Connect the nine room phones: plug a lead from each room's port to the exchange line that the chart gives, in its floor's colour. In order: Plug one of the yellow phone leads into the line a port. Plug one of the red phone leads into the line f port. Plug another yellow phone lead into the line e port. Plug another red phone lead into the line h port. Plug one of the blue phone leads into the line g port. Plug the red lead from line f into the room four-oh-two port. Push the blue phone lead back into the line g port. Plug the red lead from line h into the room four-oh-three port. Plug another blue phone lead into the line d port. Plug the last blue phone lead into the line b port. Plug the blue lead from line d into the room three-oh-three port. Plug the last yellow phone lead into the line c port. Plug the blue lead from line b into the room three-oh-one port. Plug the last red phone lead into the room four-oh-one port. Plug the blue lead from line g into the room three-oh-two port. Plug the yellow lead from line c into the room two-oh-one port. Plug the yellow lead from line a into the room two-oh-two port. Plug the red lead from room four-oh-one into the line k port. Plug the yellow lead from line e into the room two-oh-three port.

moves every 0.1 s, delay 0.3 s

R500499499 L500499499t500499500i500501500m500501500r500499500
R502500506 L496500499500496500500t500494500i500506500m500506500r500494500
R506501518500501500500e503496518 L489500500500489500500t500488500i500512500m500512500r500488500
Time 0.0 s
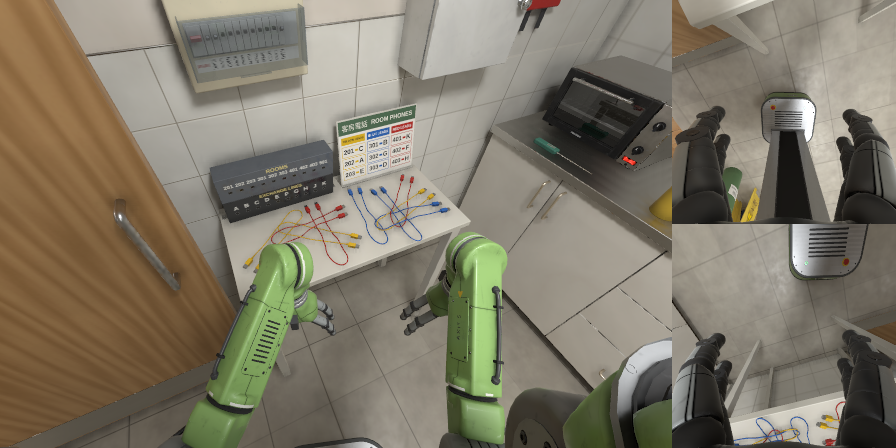C549 R557666320500600500401500490126t518426647i518574647m482574647r482426647e545629248 L476666316500600500599500510126t518574647i518426647m482426647r482574647e450620246

R512501525500503500500 L483501501500483500500t500489500i500511500m500511500r500488500
R516501526501504500500 L480502501500480500500t500491500i500511500m500511500r500489500
R521501523501505500500 L477502501500477500500t500494500i500511500m500511500r500489500
R524500519501506500500 L474501501500475501500t500495500i500511500m500511500r500489500
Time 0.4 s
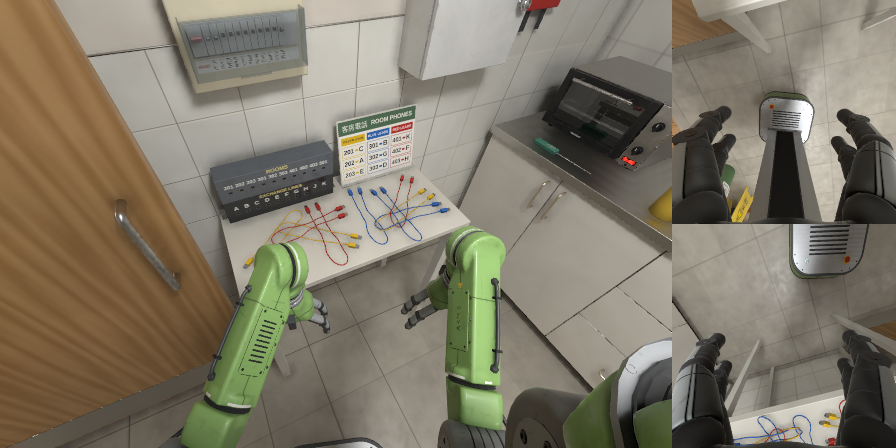C549 R559667327500600499400500492126t518426647i518574647m482574647r482426647e546629255 L472667317500600500597500524110t518563647i518437647m482437647r482563647e449621246

R527500515501507499500 L472502501500473501500t500495500i500511500m500511500r500489500
R529500511501508499500 L471502501500471500500t500493500i500511500m500511500r500489500
R530500507500508500500 L469502502500470500500t500492500i500511500m500511500r500489500
R531500503500509500500 L467502502500468501500t500492500i500512500m500512500r500488500
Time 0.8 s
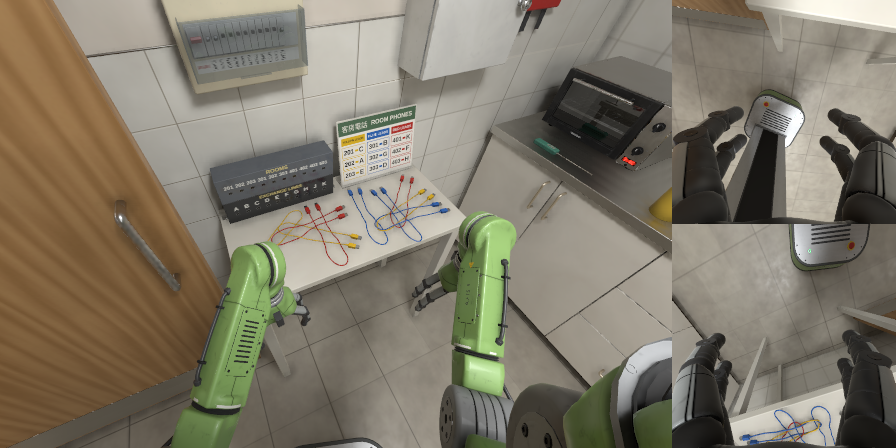C549 R570668335500600500400500501126t518426647i518574647m482574647r482426647e550629265 L461668318500600500581500558090t518555647i518450647m482450647r482550647e448623244

R531500497501509499500 L467502502500466501500t500491500i500512500m500512500r500488500
R532499492501509499500 L466502502500465501500t500491500i500512500m500512500r500488500
R531499487500510499500 L466502502500465501500t500491500i500512500m500512500r500488500
R530499484500510499500 L466502502500464501500t500489500i500513500m500513500r500487500
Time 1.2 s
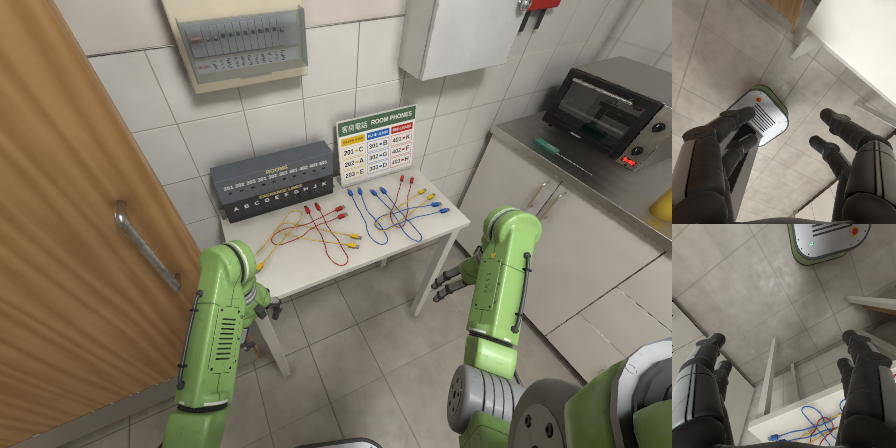C549 R583668337499600500401499514126t518426647i518574647m482574647r482426647e554629269 L447669319501600500545500590066t518545647i518464647m482464647r482536647e446625244

R530499482500510499500 L465502502500463501500t500488500i500506500m500506500r500494500
R530499481500510500500 L466502502500463500500t500488500i500506500m500506500r500495500
R529500479500510500500 L467502502500463500500t500491500i500502500m500502500
R528500478500510499500 L469502502500464501500t500492497i500515495m500515495r500485495
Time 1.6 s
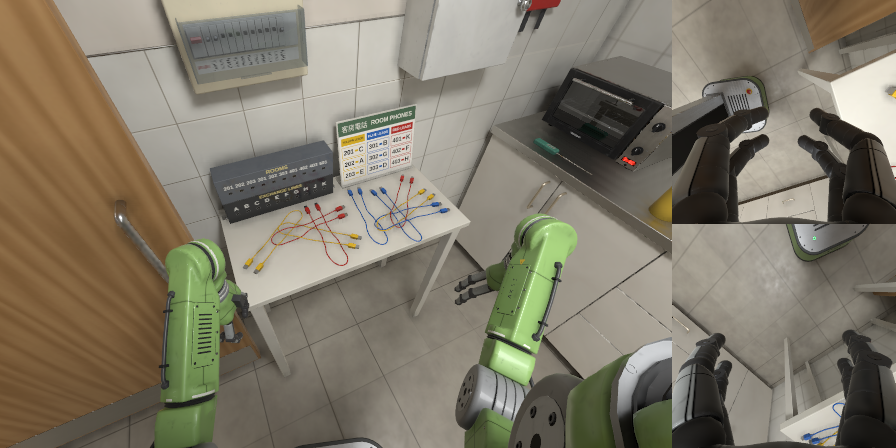C549 R597668331500600500404500528126t518426647i518574647m482574647r482426647e558629269 L433670320500600500492500600039t518532647i518477647m482477647r482523647e444628247

R527499477500510499500 L471501501500464501500t500497500i500501500m500501500r500499500
R526499476500510499500 L472501501500464501500t500495499i500505498m500505498r500495498
R525499476499510500500 L474501501500465501500t500488497i500512495m500512495r500488495
R523500476499510500500 L476502501500466501500t500499500i500496501m500496501r500504501
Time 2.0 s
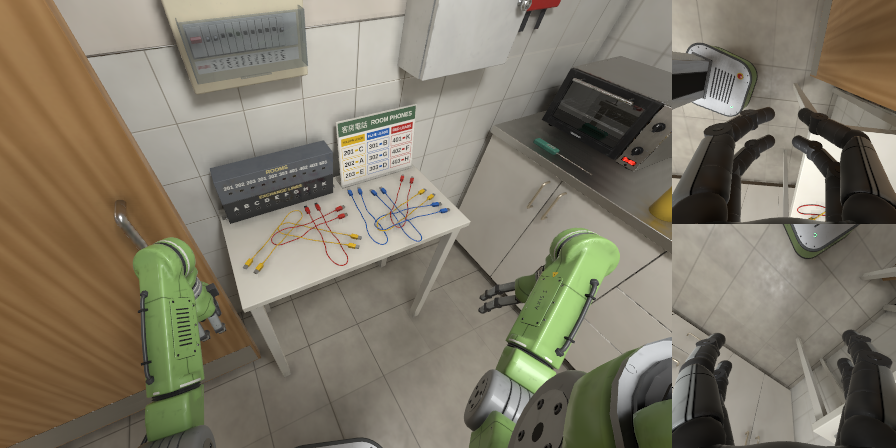C549 R609668322499600501409499542126t518426647i518574647m482574647r482426647e561629266 L419671322501600500440501580019t518521645i518486645m482486645r482514645e441630251

R521499476500509499500 L479501501501468500500e493501507
R519499476500509499500 L482501501501469500500
R518499477500508500500 L488501500500471500500
R516500478499508500500 L495500499500472501500
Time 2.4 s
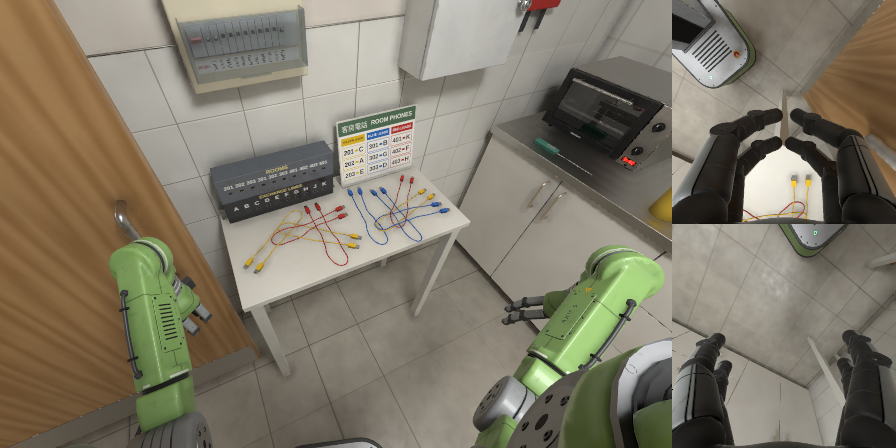C549 R619668312500600500417499555126t518426647i518574647m482574647r482426647e564629263 L409672323500600500409500540017t518518646i518485645m482485645r482515645e438632255

R514500479499507500500 L499499499500474501500
R513499480500506499500 L500499499500477500500
R511499482500506499500 L500499499500480500500
R509499485500505500500 L500500499500482500500
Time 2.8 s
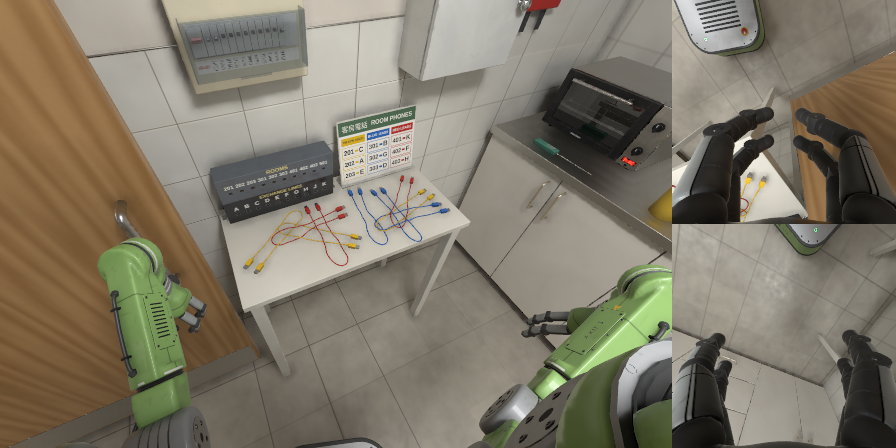C549 R627669303499600500424499565126t518426647i518574647m482574647r482426647e566629261 L406672323500600500400500499023t518520646i518481646m482481646r482519646e437633256

R506499489500503500500 L500500499500488500500
L500500499500495500500
hold
hold
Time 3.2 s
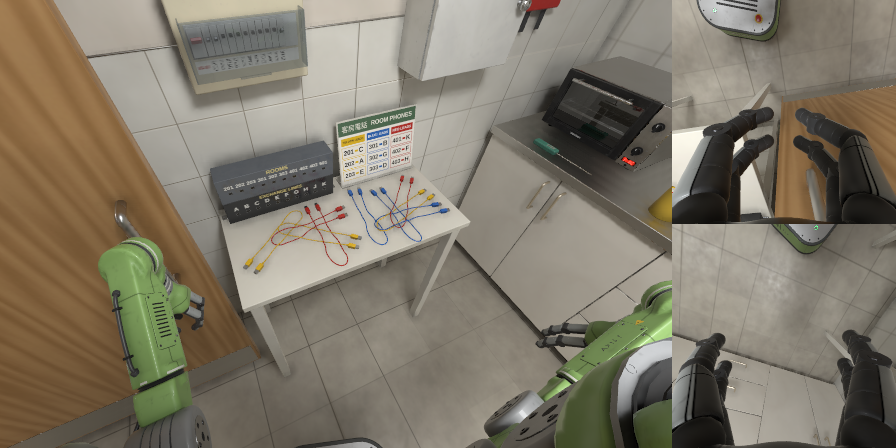C549 R631669297500600501428499570126t518426647i518574647m482574647r482426647e567629260 L406672323500600500404500474023t518520646i518480646m482480646r482520646e437634257

hold
hold
R499499498 L499499498
hold
hold
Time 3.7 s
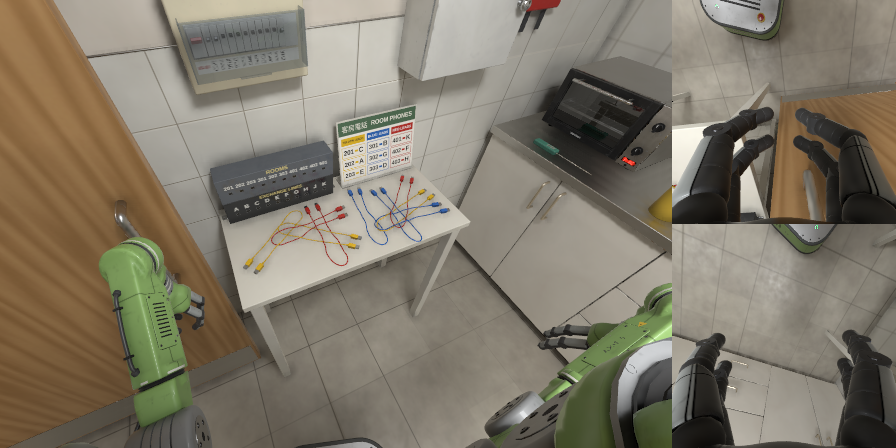C549 R631669296500600500428500570126t518426647i518574647m482574647r482426647e567629259 L406672323500600500404500473023t518520646i518480646m482480646r482520646e437634257

hold
B501499501
B505495503
B509489506
B514484509
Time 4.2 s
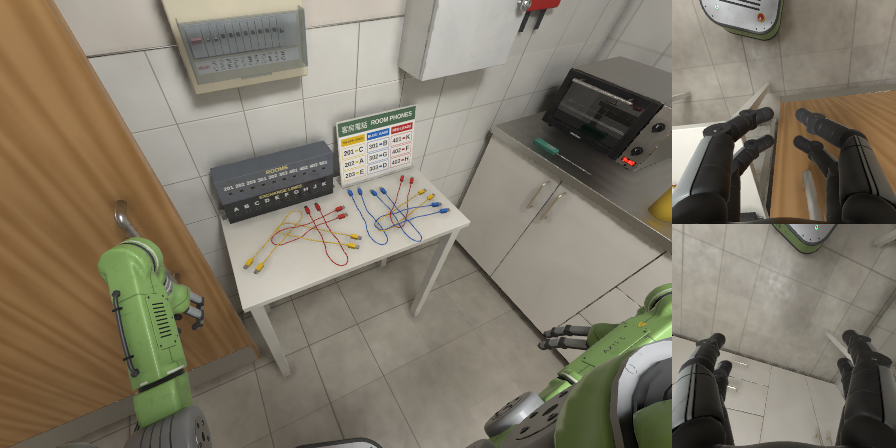C549 R631668296500600500428500570126t518426647i518574647m482574647r482426647e567629259 L406672323500600500404500473023t518520646i518480646m482480646r482520646e437634257

B519479512
B524474514
R502501501 B528469517
B532466519
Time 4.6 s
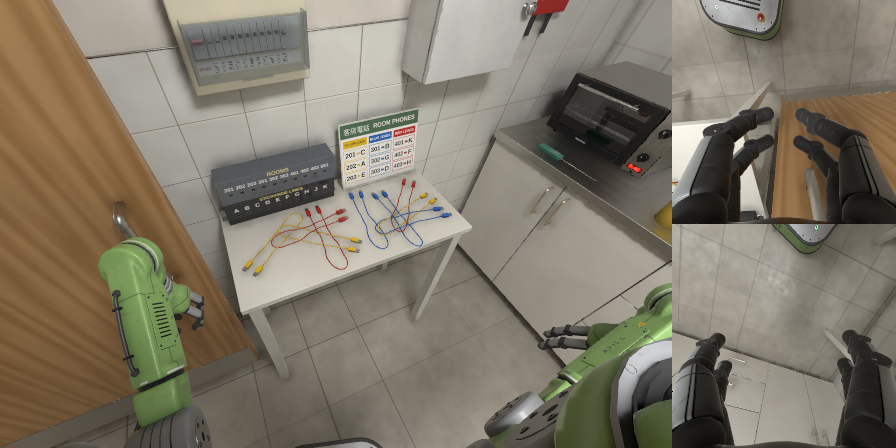C549 R631668297500600501428500570126t518426647i518574647m482574647r482426647e568629261 L406672323500600500404500473023t518520646i518480646m482480646r482520646e437634258

B535462522
B538459524
B542455526
B544453527
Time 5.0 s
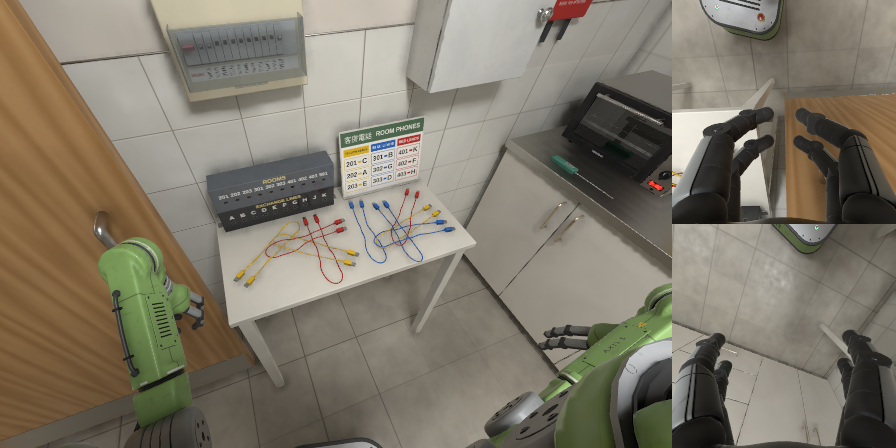C549 R631668296500600500428500570126t518426647i518574647m482574647r482426647e567629260 L406672323500600500404500473023t518520646i518480646m482480646r482520646e437634257

B546450528
B548449529
B549448530
B550447531
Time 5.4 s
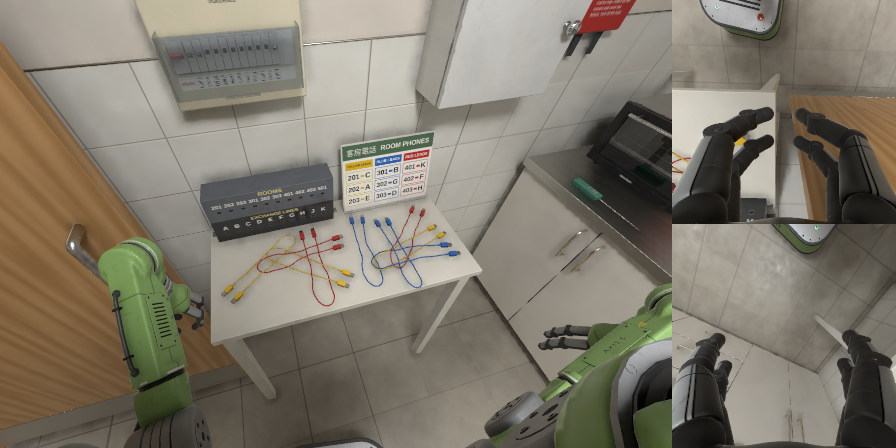C549 R631668296500600500428500570126t518426647i518574647m482574647r482426647e565629256 L406672323500600500404500473023t518520646i518480646m482480646r482520646e434634255

B549447530
B549447530
B549448530
B548450529
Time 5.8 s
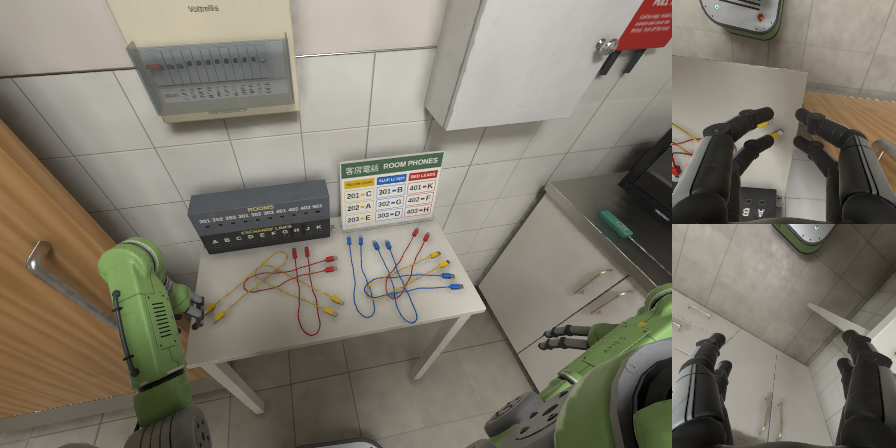C549 R631669296500600500428500570126t518426647i518574647m482574647r482426647e567629259 L406672323500600500404500473023t518520646i518480646m482480646r482520646e436634257

B546451528
B543453527
B541456525
B538460523
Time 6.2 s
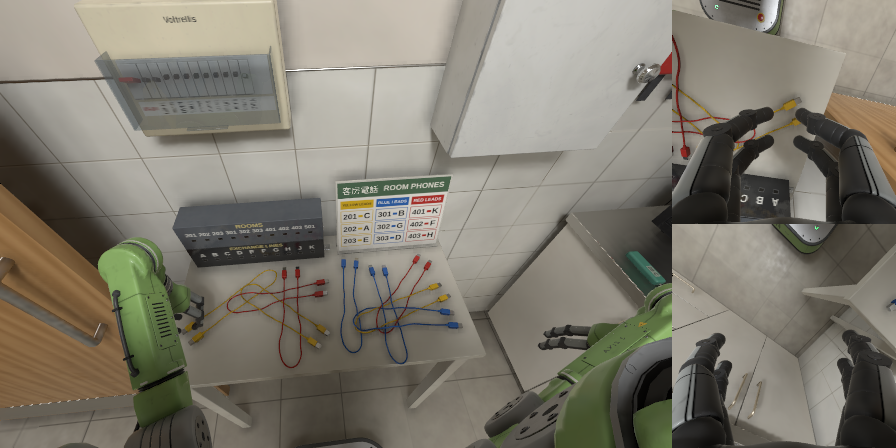C549 R630669296500600500428500570126t518426647i518574647m482574647r482426647e565629256 L406672323500600500404500473023t518520646i518480646m482480646r482520646e434634255

B534463521
B530467519
B526471517
B522476514
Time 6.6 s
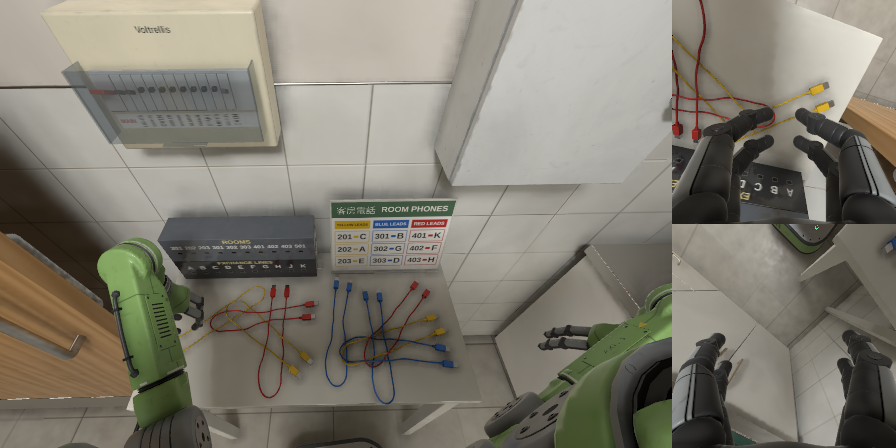C549 R630669296500600500428500570126t518426647i518574647m482574647r482426647e566629259 L405672322500600500404500473023t518520646i518480646m482480646r482520646e436634256

B518481511
B513486508
B508491505
hold
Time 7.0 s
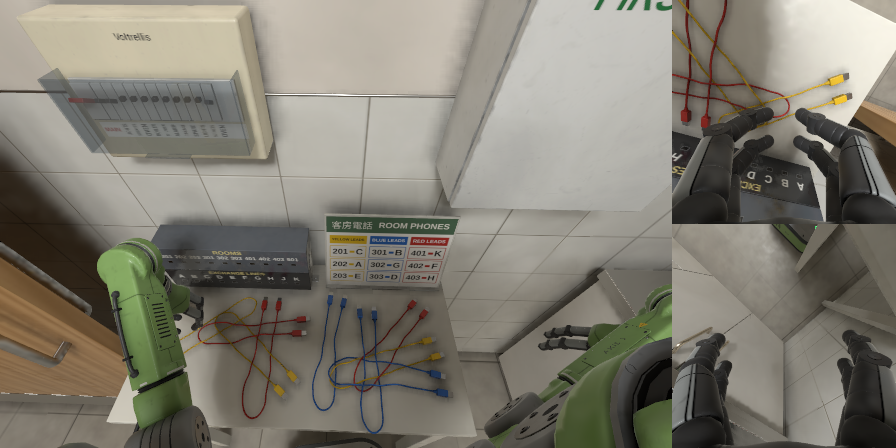C549 R630669295500600500428500570126t518426647i518574647m482574647r482426647e566629258 L405672322499600500404499473023t518520646i518480646m482480646r482520646e436634256

hold
hold
hold
hold
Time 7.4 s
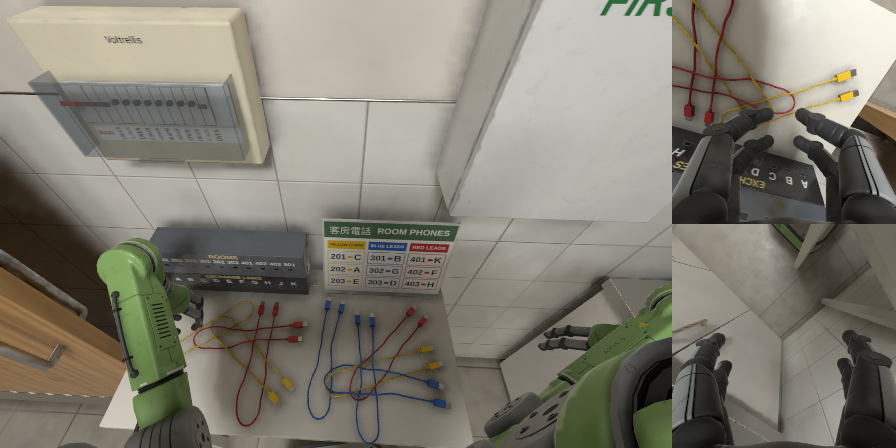C549 R630668295500600500428500570126t518426647i518574647m482574647r482426647e566629258 L405672322500600500404500473023t518520646i518480646m482480646r482520646e436634256

hold
L495504498500498500500i500502499m500502499r500498499
L489508495500495500500t500495498i500509497m500509497r500491497e498502498
L486512492500486500500t500499500i500503499m500503499r500497499e498503496
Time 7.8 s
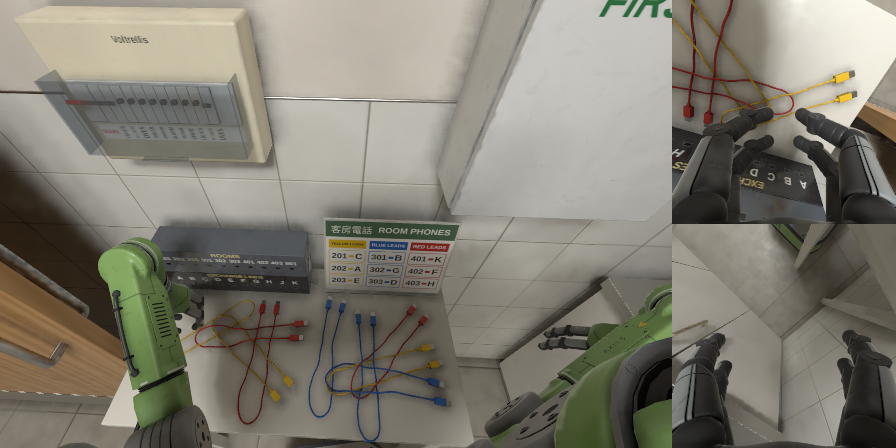C549 R631668296500600500428500570126t518426647i518574647m482574647r482426647e567629259 L406672323500600500404500473023t518520646i518480646m482480646r482520646e437634257

L486514491500476500500t500494498i500509497m500509497r500491497
L487514493501469500500t500502502i500496502m500496502r500504502
L489512495501465500500
L491511496500462500500
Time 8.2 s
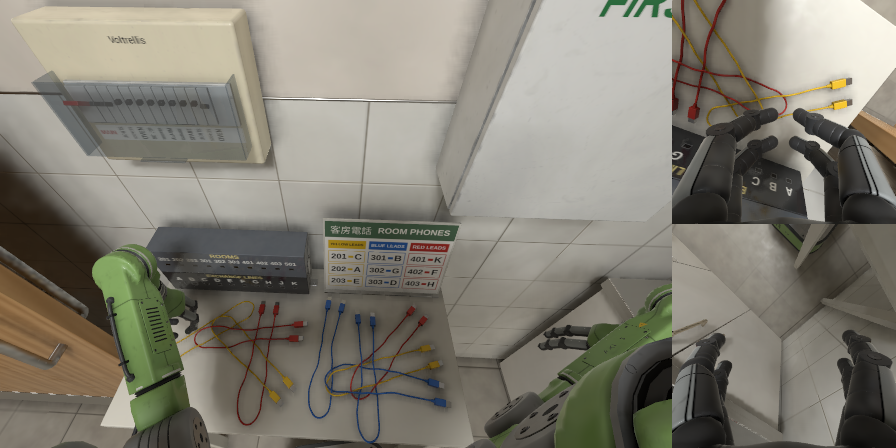C549 R631668296500600500428500570126t518426647i518574647m482574647r482426647e567629259 L400678320500600500414500448012t518515645i518488644m482488644r482512644e436636256

L490510497500461500500t500501500
L490510497500461500500
L490510497500461500500
L488511497500460501500
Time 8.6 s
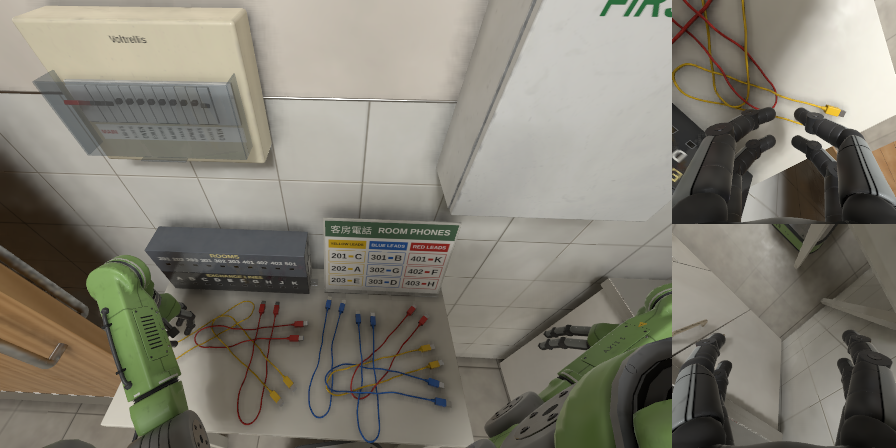C549 R631668296500600500428500570126t518426647i518574647m482574647r482426647e567629259 L396682319500600500449500414020t518519647i518482646m482482646r482518646e434640256

L487510497500460501500
L486509497501461500500
L484508496501462500500
L481507494500466500500
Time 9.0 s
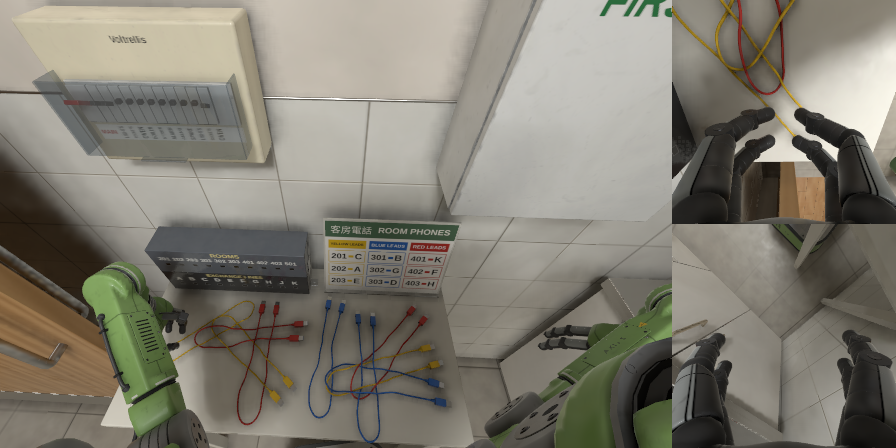C549 R631668296500600500428500570126t518426647i518574647m482574647r482426647e567629259 L391687318500600499506499400021t518519647i518482647m482482647r482518647e433642256

L479506493500471500500
L483506493500481500500
L488506494500492501500
L494504497501498501500
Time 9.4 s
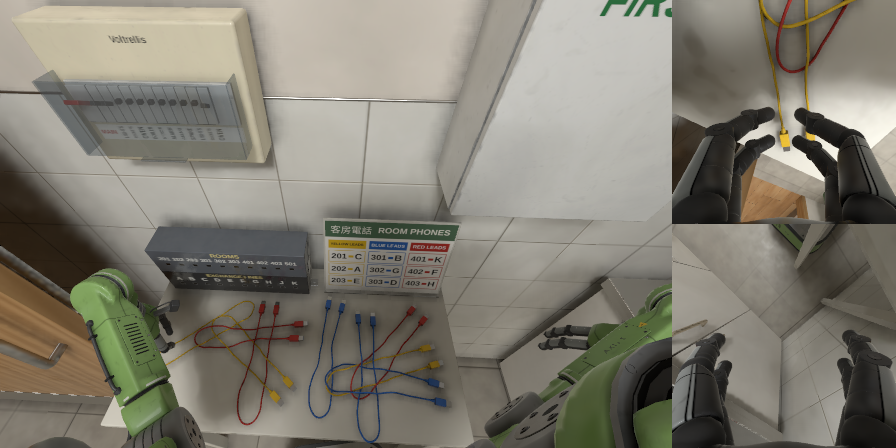C549 R631668296500600500428500570126t518426647i518574647m482574647r482426647e567629259 L383691316501600500557499418021t518519646i518482647m482482647r482518647e430643257

hold
L500499499500500500500
hold
hold
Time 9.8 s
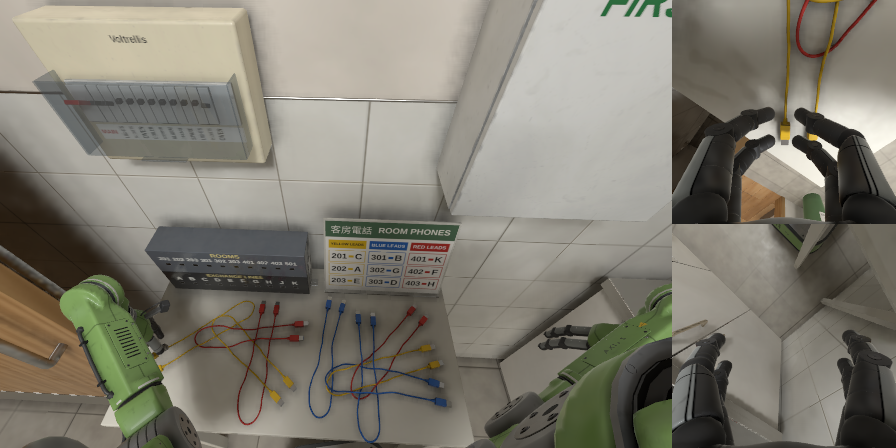C549 R631668296500600500428500570126t518426647i518574647m482574647r482426647e567629259 L380692315500600500561500421021t518519647i518482647m482482647r482518647e429643257

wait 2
L502507499
L503513500
L502514500
L500512500
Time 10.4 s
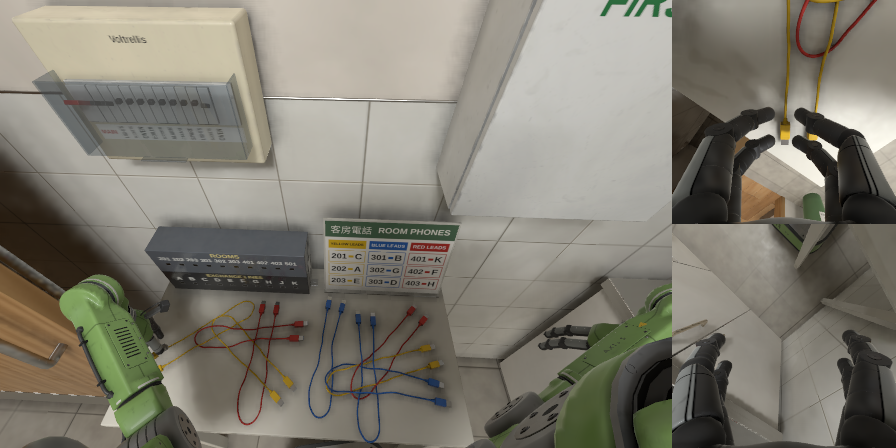C549 R631668296500600500428500570126t518426647i518574647m482574647r482426647e567629259 L380692315500600500561500420021t518519646i518482647m482482647r482518647e429643257

L500509499
L499505499t500497500i500503500m500503500r500497500
Lt500495500i500505500m500505500r500495500
L500501499
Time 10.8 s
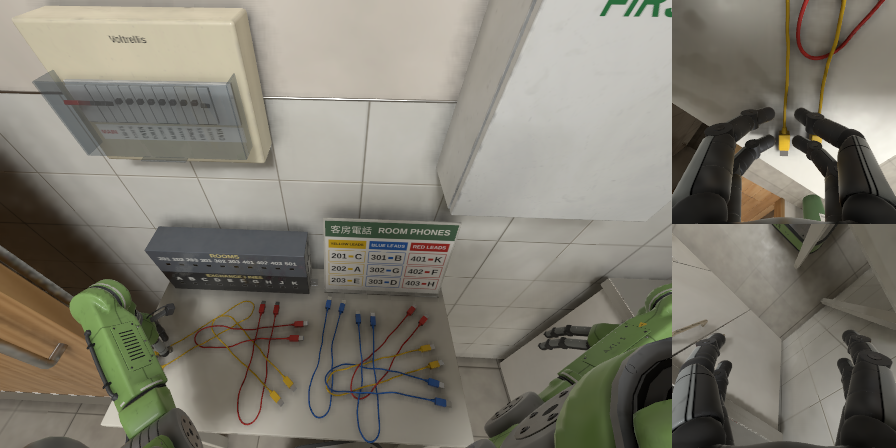C549 R631668296500600500428500570126t518426647i518574647m482574647r482426647e567629259 L381699316500600499561499420021t518519646i518482647m482482647r482518647e430644257

L500500499t500495500i500505500m500505500r500495500
Lt500495500i500505500m500501500r500499500
Lt500495500i500505500
Lt500495500i500505500m500500499r500500499
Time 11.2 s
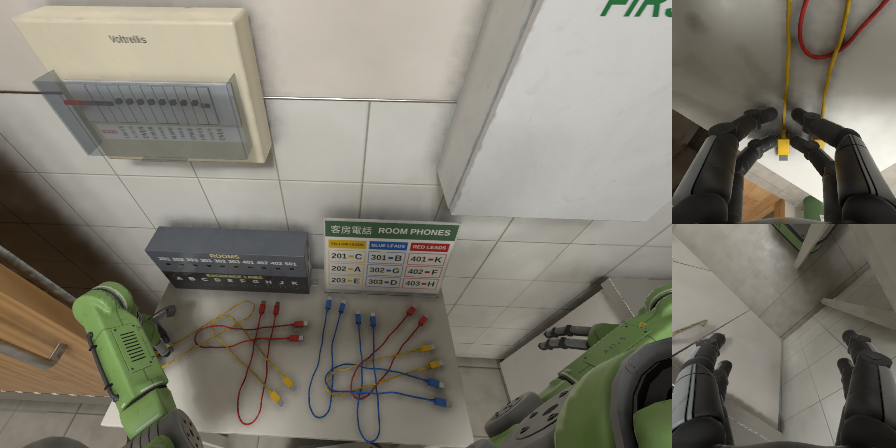C549 R631668296500600500428500570126t518426647i518574647m482574647r482426647e567629259 L381700316500600500561500420012t518514646i518486647m482485647r482514647e430644256

Lt500495500i500505500
Lt500499500i500501500m500502500r500498500
Lt500492495i500513493m500516494r500484494
Lt500480488i500529481m500532483r500468483
